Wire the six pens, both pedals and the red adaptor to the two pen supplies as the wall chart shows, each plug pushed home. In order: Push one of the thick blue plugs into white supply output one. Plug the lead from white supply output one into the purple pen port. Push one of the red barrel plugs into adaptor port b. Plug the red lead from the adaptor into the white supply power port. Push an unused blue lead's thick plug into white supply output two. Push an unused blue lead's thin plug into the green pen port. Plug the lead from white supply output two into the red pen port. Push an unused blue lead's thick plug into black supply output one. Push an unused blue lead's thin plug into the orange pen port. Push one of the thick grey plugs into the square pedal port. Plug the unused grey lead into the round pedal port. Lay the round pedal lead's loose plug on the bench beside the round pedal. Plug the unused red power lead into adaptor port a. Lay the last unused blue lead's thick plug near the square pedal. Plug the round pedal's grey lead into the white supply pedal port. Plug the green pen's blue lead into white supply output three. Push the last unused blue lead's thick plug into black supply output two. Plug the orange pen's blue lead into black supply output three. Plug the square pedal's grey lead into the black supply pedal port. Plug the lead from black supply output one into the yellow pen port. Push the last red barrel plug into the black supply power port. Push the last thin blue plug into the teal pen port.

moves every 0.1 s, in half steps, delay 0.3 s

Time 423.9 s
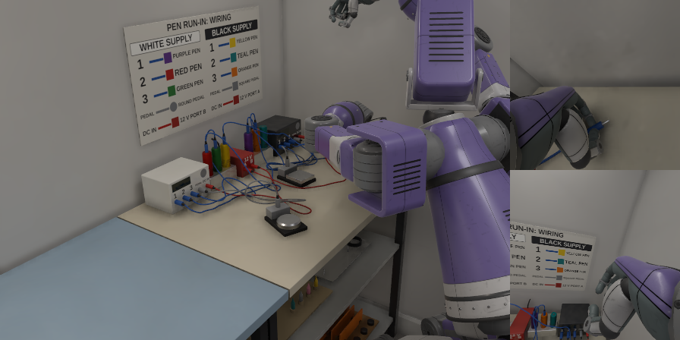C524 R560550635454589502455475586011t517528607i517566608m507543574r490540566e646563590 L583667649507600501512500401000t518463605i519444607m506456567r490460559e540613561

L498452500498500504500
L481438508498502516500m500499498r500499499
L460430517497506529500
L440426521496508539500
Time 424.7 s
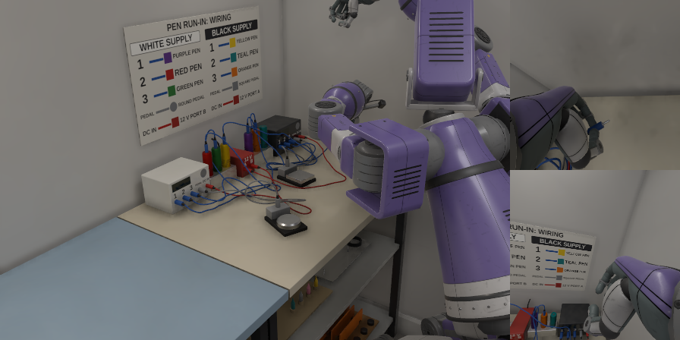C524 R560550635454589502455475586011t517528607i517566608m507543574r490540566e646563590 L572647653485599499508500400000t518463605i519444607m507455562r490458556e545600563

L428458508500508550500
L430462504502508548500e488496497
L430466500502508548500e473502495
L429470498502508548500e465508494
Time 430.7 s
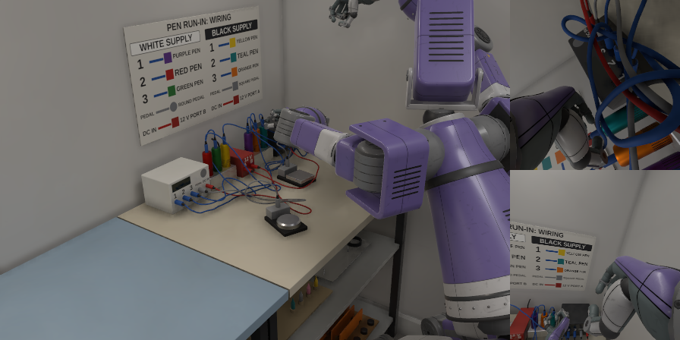C524 R560550635454589502455475586011t517528607i517566608m507543574r490540566e646563590 L504630653402505517483503402014t518475607i517435608m507457574r490460566e521603554

L567428434e490444487
L568436426e492452485
L568440424e496454486
L564446426e503456490
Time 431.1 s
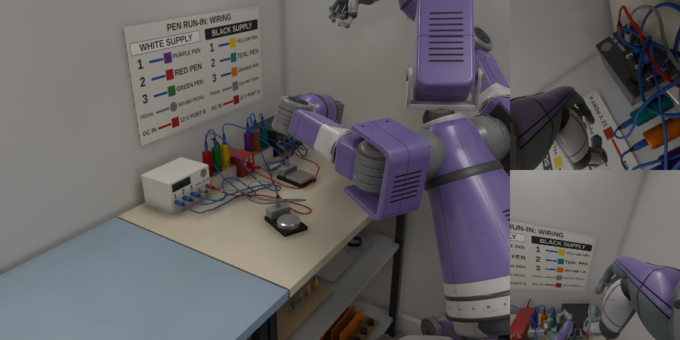C524 R560550635454589502455475586011t517528607i517566608m507543574r490540566e646563590 L516615645402505518482503402011t518472606i517435608m507457574r490460566e519592552

L557454433
L544462445
L535472458
L520482478
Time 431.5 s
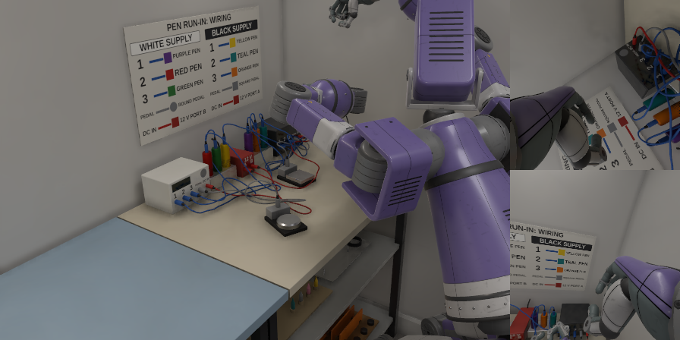C524 R560550635454589502455475586011t517528607i517566608m507543574r490540566e646563590 L530603629402505518482503402011t518471606i517435608m507457574r490460566e518583549

L507494493
hold
hold
hold
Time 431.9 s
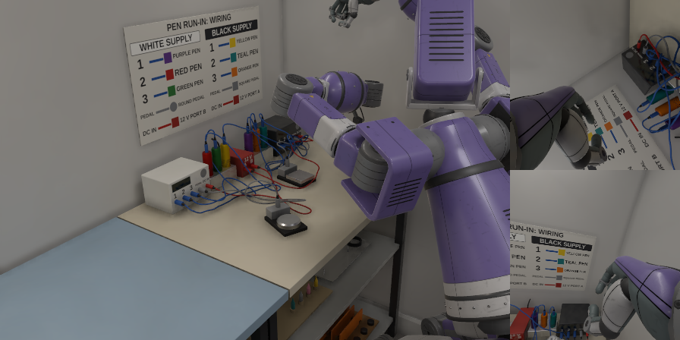C524 R560550635454589502455475586011t517528607i517566608m507543574r490540566e646563590 L536598622402505518482503402011t518471606i517435608m507457574r490460566e519581549

hold
hold
hold
hold
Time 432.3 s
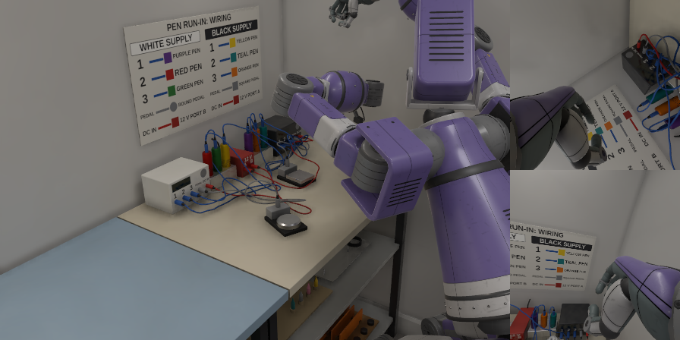C524 R560550635454589502455475586011t517528607i517566608m507543574r490540566e646563590 L536598622402505517483503402011t518471606i517435608m507457574r490460566e519581549

hold
hold
hold
hold
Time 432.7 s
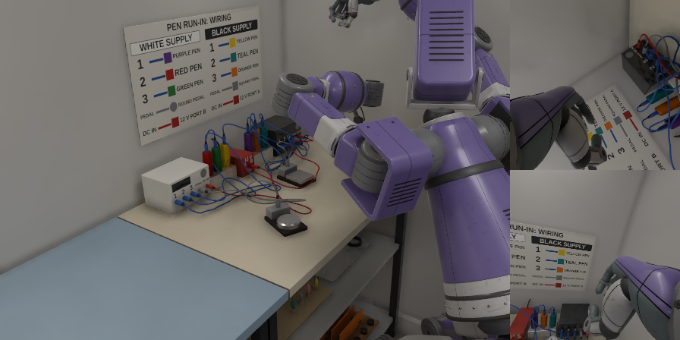C524 R560550635454589502455475586011t517528607i517566608m507543574r490540566e646563590 L536598622402505517483503402011t518471606i517435608m507457574r490460566e519581549

done
